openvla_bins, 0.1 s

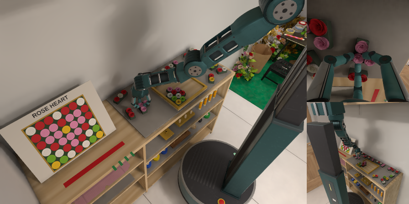R -73 10 1215, 0 66 76, 26 73 -63, 25, tips 0 -20 152, 19 11 152, -18 11 152. Base. Camera 1731, 0 -65 -76

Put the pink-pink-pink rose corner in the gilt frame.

128 124 124 128 128 128 18 128 128 128 128 128 128 128 128 128 128 128 128
